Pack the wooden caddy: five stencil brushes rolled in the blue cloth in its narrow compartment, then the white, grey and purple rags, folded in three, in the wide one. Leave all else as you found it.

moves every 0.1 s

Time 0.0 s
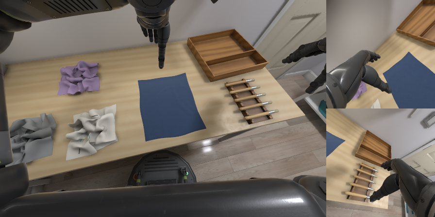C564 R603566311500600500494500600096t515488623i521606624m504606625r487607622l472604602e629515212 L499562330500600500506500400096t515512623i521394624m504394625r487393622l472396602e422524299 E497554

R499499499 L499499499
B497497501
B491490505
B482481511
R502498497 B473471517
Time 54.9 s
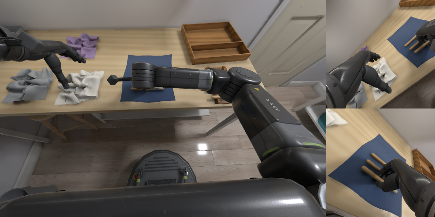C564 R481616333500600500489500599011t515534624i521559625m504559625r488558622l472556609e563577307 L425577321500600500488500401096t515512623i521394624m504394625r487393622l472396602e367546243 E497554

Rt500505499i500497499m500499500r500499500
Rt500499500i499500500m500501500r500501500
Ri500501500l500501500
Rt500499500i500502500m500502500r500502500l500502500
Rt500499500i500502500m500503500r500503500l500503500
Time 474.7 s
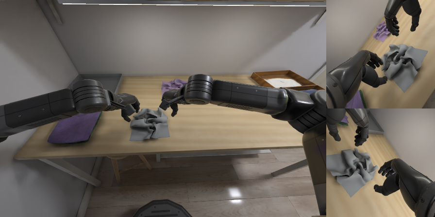C547 R509598337499600507448494585040t515520624i521574625m504574625r488575622l473577609e600555296 L468598330500600506461505408040t515481624i521426625m504426625r488425622l472423609e385559274 E497536

R488510471496496500500 L499513475496507500500
R490515476497497500500 L500518480497505500500e493505491
R493521482498498500500 L499522485
R496525489e497511501 L500525491
R498529494e498513500 L500528495
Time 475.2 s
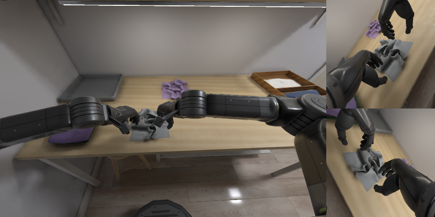C546 R504607327499600502445498583040t515520624i521574625m504574625r488575622l473577609e598559297 L468608322500600502455502411040t515481624i521426625m504426625r488425622l472423609e382562271 E497536

R500527497 L501525498
R500525498 L500522499
R501519499500500500500 L501516499
R500514500 L500512499
R500507500 L500506499
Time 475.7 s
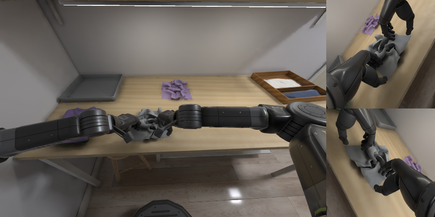C546 R504618327499600502445498583040t515520624i521574625m504574625r488575622l473577609e597565297 L468618322500600502455502411040t515481624i521426625m504426625r488425622l472423609e382568270 E497536

L500502499
hold
hold
R501499499
hold
R501499499 L501498499
R501499499
hold
L501499499
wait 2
R501501499 L500501500
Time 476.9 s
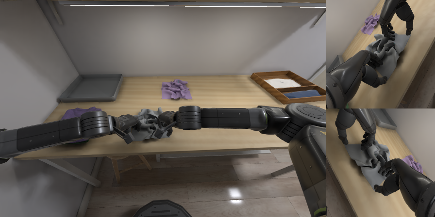C546 R504619327499600502445498583040t515520624i521574625m504574625r488575622l473577609e598566297 L468619321500600502455502411040t515481624i521426625m504426625r488425622l472423609e382568270 E497536

R501504499 L500504500
R500506499 L501506501
R500506500 L501506501
R500505500 L500505501
R500505499 L500505500
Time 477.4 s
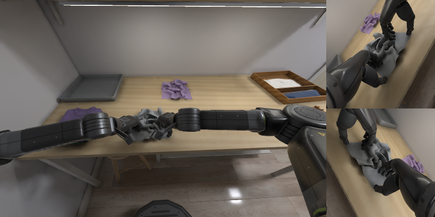C546 R504622327499600502445498583040t515520624i521574625m504574625r488575622l473577609e597568297 L468622322500600502455502411040t515481624i521426625m504426625r488425622l472423609e383570270 E497536

hold
hold
hold
hold
Rt501503500i500497500m500497500r500497500l500498500 Lt500497500i500502500m500503500r500503500l500503500
Rt501505500i500495500m500495500r500495500l500496500 Lt500495500i500504500m500505500r500505500l500505500
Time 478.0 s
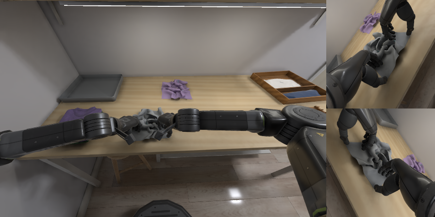C546 R504623327499600502445498583039t514520624i521574625m504574625r488575622l473577609e597568297 L468622323500600502455502411040t515481624i521426625m504426625r488425622l472424609e383570270 E497536

Rm500495500r500495500l500496500 Li500504500m500505500r500505500l500505500
Ri500495500m500495500r500495500l500495500 Li500504500m500505500r500505500l500505500
Rt501504500i500495500m500495500r500495500l500495500 Lt500496500i500504500m500505500r500505500l500505500
Ri500495500m500495500r500495500l500495500 Li500504500m500505500r500506500l500505500
Rt501504500i500495500m500495500r500495500l500495500 Lt500496500i500504500m500505500r500506500l500505500
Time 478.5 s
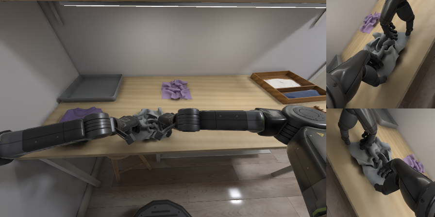C546 R504622327499600501445498583027t515524624i521565625m504565625r488566622l472569609e597568297 L468622323500600502455502411029t514478624i521433625m504434625r488434622l472432609e383570271 E497536

Rt500505500i500495500m500495500r500495500l500495500 Lt501495500i500504500m500505500r500506500l501505500
Ri500495500m500495500r500495500l500495500 Li500504500m500505500r500506500l501505500
Rt500505500i500495500m500495500r500495500l500495500 Lt501495500i500505500m500505500r500506500l500505500
R501502500t501506500i500495500m500495500r500495500l500495500 Lt500494500i500505500m500506500r500506500l500505500
Rt501506500i500494500m500495500r500495500l500495500 Lt500494500i500505500m500506500r500506500l500505500
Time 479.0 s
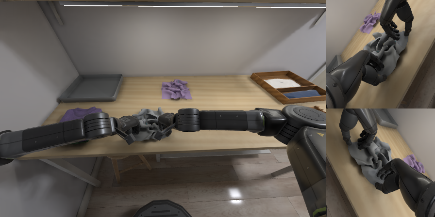C546 R504622327499600502445498583015t514528625i521558626m504558625r488558622l472561609e597568297 L468622323500600502455502411018t515473624i521439625m504442626r488444622l472440609e383570271 E497536

Rt501506500i500494500m500495500r500495500l500494500 Lt500494500i500505500m500506500r500506500l500505500
Rt500506500i500494500m500495500r500495500l500494500 Lt500494500i500505500m500506500r500506500l500505500
Rt500506500i500494499m500495500r500495500l500494500 Lt500493500i500505500m500506499r500506499l500505500
Rt500507500i500493499m500494500r500495500l501494500 Lt500493500i500505500m500506499l500505500
Rt500507500m500495500r500495500l501495500 Lt500493500i500505500l500505500
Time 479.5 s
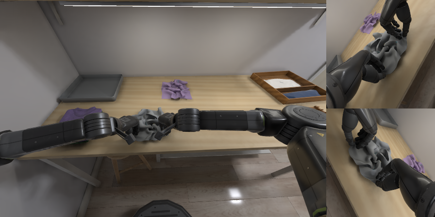C546 R504622327499600502445498583000t515535625i521550625m504550626r487551622l472552610e597568297 L468622323500600502455502411003t515466625i521447626m504450626r488453621l472448609e383570271 E497536

Rt500505499i499498499m500499499 Lt500492499i500506499
Rt501511497i499495498m500496498 Lt500495499i500502499m500502499
Rt501516495i499492497m501494497 Lt501490497i499505498m500504498
Lt501485496i499506498m501506498
Lt501484495
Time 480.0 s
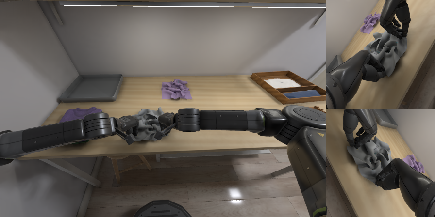C546 R504622327499600502445498583000t515535625i522548625m504549626r487547622l473549609e597568297 L468622323501600502455502411000t515465625i521451625m503451626r488453621l472452609e383570271 E497536

hold
Li500506498
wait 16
R501498500501500500500 L500498499500500500500
R501494500503500500500 L499494499502500500500
R502487500505500500500 L498487500504500500500
R502482499506500500500 L498482500506500501500
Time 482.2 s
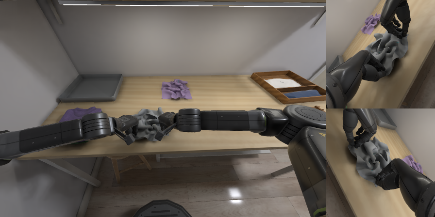C546 R505620327499600505445496583000t515536625i522548625m504549626r487547622l473549609e598567296 L468620322501600504455504411000t516464625i522451625m504452626r488453621l472452609e382569269 E497536

R502480500506500500500 L499480500506500501500
R502482500505500500500e501490501 L499482500506500501500
R502484501505501500500 L499484501505500500500e498492499
R502488500504500500500 L499487500504500500500
R501492499
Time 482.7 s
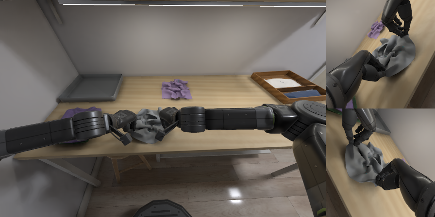C546 R505612328499599514445488583000t515536625i522548625m504549626r487547622l473549609e599563296 L467612323500599514455512412000t516464625i522451625m504452626r488453621l472452609e381566268 E497536

L500497499
R500499499
hold
hold
hold
R502492502503501500500 L500492502503500500500
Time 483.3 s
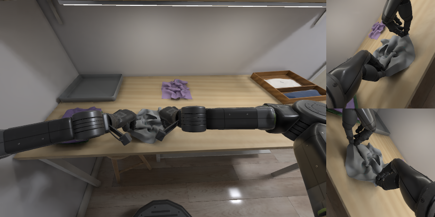C546 R505612328499599514445488582000t515536625i522548625m504549626r487547622l473549609e599563296 L467611323500599514455512412000t516464625i522451625m504452626r488453621l472452609e381566268 E497536

R503483505506501500500 L500483506505499501500
R505472508509502501500 L499473510509499501500
R507466510511502501500 L500467512511498500500
R508461512513502501500 L499462515513498500500
R508459514514502501500e506483497 L499459517513498500500
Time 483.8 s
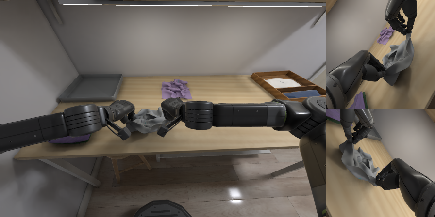C546 R508599333499596529447475581000t515536625i522548625m504549626r487547622l473549609e601559295 L466599329499596528457525413000t516464625i522451625m504452626r488453621l472452609e381563269 E497536

R507458516514502502500e507483496 L500458518514498500500e502487504
R507458517514502502500e506486496 L500458518515498500500
R506458518515502502500e504489497 L500458519516498500500
R506459519516502502500e504491497 L500460519515498499500
R506460520516502502500e504491497 L501459520515497499500
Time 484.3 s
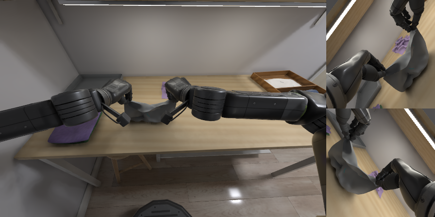C546 R510580341497587549451456575000t515536625i522548625m504549626r487547622l473549609e604552294 L466580339497587549459544420000t516464625i522451625m504452626r488453621l472452609e382557271 E497536

R506459520515502503500 L501459520516497499500
R506460520515503503500 L501459520516498500500
R506459520515503503500 L501459520516498500500
R505461520513502502500 L502460520514498499500
R505463520512501502500m500495498e501491499 L502462520512498499500e508492509
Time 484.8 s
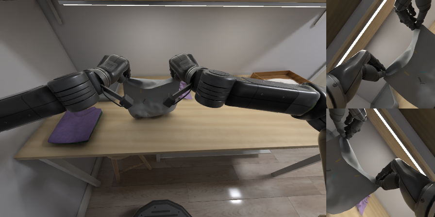C546 R513558353496571570456435562000t515536626i522548625m504549626r487547622l473549609e605549293 L466558351496571571463565433000t516463625i522450625m504452626r488453621l472452609e385555275 E497536

R505466519510501502500 L502466519510499499500e508491508
R505469517509501502500 L502469517509499499500e507492507
R504473514507501501500 L502474514507499499500
R503478512506501501500 L501478512506499500500
R502482510505500501500 L501482510505500500500
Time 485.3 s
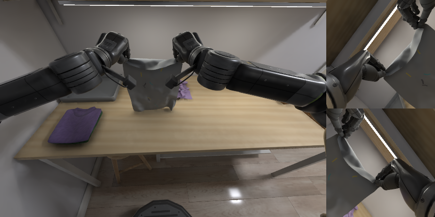C546 R515545362496561579458427554000t515536626i522548625m504548626r487547622l473549609e604545293 L467545359495562579465573441000t516463625i522450625m504452626r488453621l472452609e389551278 E497536

R501486507504500501500 L501485507505500500500
R501492503503500501500 L500491503
R500496500
hold
hold
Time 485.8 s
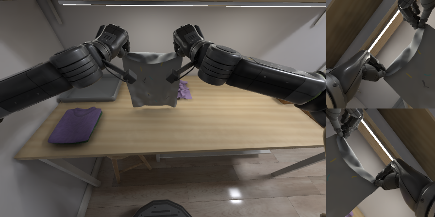C546 R516541365495557582460424551000t515536626i522548625m504548626r487547622l473549609e604545293 L467541362495557582465576445000t516463625i522450625m504452626r488453621l472452609e389551279 E497536

hold
hold
hold
hold
hold
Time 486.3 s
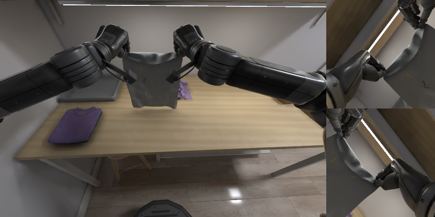C546 R516541365495557582460424551000t515536626i522548625m504548626r487547622l473549609e604545293 L467541362495557582465576445000t516463625i522450625m504452626r488453621l472452609e389551279 E497536

hold
hold
hold
hold
hold
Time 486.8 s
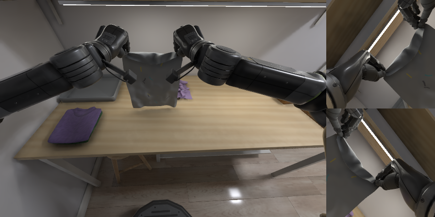C546 R516541365495557582460424551000t515536626i522548625m504548626r487547622l473549609e604545293 L467541362495557582465576445000t516463625i522450625m504452626r488453621l472452609e389551279 E497536

hold
hold
hold
hold
hold
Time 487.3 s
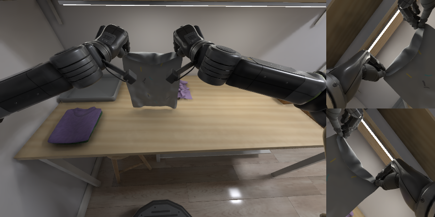C546 R516541365495557582460424551000t515536626i522548625m504548626r487547622l473549609e604545293 L467541362495557582465576445000t516463625i522450625m504452626r488453621l472452609e389551279 E497536

hold
hold
hold
hold
hold
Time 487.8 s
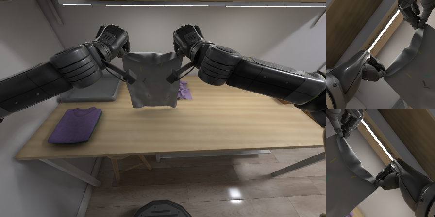C546 R516541365495557582460424551000t515536626i522548625m504548626r487547622l473549609e604545293 L467541362495557582465576445000t516463625i522450625m504452626r488453621l472452609e389551279 E497536

hold
R502495499501501500500 L500498499501500499500
R504492499501501501500 L500497499502499498500
R505489499502501502500 L500496499502499498500
R505490498502501502500 L500496498502499499500
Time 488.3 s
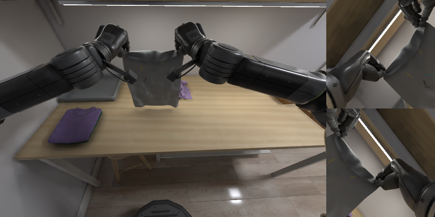C546 R517539365495556583461423550000t515536626i522548625m504548626r487547622l473549609e605545292 L467540362495556583467577446000t516463625i522450625m504452626r488453621l472452609e390552279 E497536

R505491498 L500497498502499499500
R504493499501501501500
hold
R501497499
R500498499501500500500 L500498499
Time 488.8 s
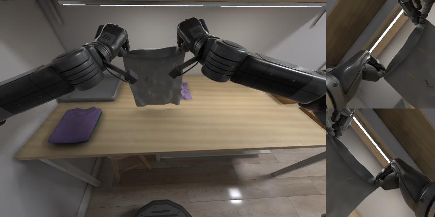C546 R518536365495555583463421549000t515536626i522548625m504548626r487547622l473549609e605544292 L467540362495555584469579447000t516463625i522450626m504452626r488453621l472452609e390552279 E497536

hold
L500498499
hold
hold
hold
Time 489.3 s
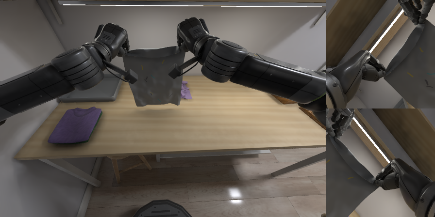C546 R518536365495554584463421549000t515536626i522548625m504548626r487547622l473549609e605545292 L467539362495555584468579447000t516463625i522450626m504452626r488453621l472452609e390552279 E497536

hold
hold
B500497500
B501491500
B502482500
B503474500
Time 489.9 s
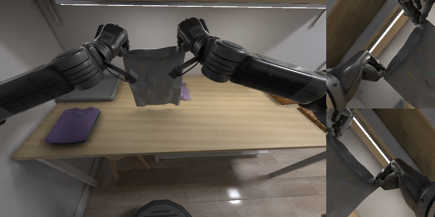C546 R518536365495554584462421549000t515536626i522548625m504548626r487547622l473549609e605545292 L467539362496555584469579447000t516463625i522450626m504452626r488453621l472452609e390552279 E497536

B504467500
B505460500
B505454500
B506447500
B506443499
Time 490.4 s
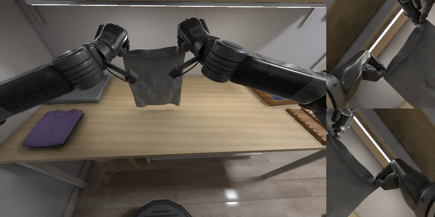C546 R518536365495554584463421549000t515536626i522548625m504548626r487547622l473549609e603545291 L467539362495555584469579447000t516463625i522450626m504452626r488453621l472452609e387552279 E497536

B507437499
B507433499
B508430500
B508429500
B509427500
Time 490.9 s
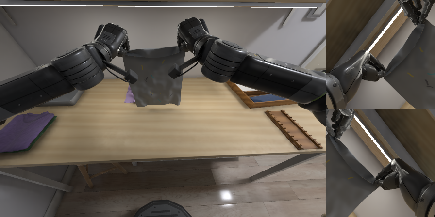C546 R518536365495554584463421549000t515536626i522548625m504548626r487547622l473549609e601545291 L467539362495555584468579447000t516463625i522450626m504452626r488453621l472452609e386552279 E497536

B509426500
B509425500
B508426499
B508428499
B508431500
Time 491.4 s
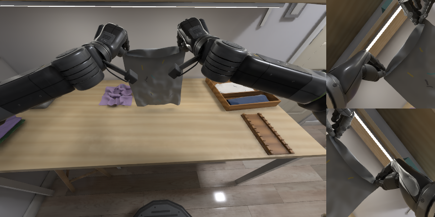C546 R518536365495554584463421549000t515536626i522548625m504548626r487547622l473549609e605545292 L467539362495555583468578447000t516463625i522450626m504452626r488453621l472452609e389552279 E497536

B507435500
B507439500
B506444499
B506449500
B505456500
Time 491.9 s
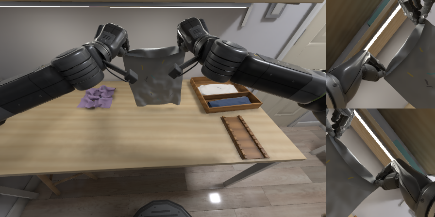C546 R518536365495554584463421549000t515536626i522548625m504548626r487547622l473549609e602545291 L466539362495555584468578447000t516463625i522450626m504452626r488453621l472452609e387552279 E497536

B504462500
B503469500
B503477500
B502484500
R498499499 B501492500
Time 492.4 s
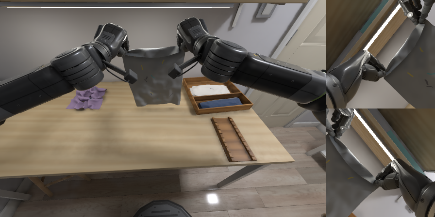C547 R518536365495554584463421549000t515536626i522548625m504548626r487547622l473549609e604544292 L466539362495555583468578447000t516463625i522450626m504452626r488453621l472452609e388552279 E497536

hold
hold
hold
hold
hold
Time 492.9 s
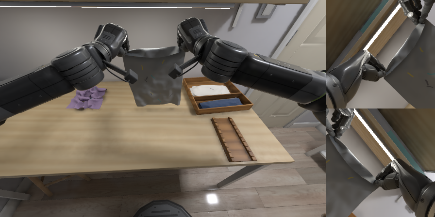C546 R518536365495554584463421549000t515536626i522548625m504548626r487547622l473549609e605545292 L467539362495555584469579447000t516463625i522450626m504452626r488453621l472452609e390552279 E497536

hold
hold
hold
hold
hold
hold
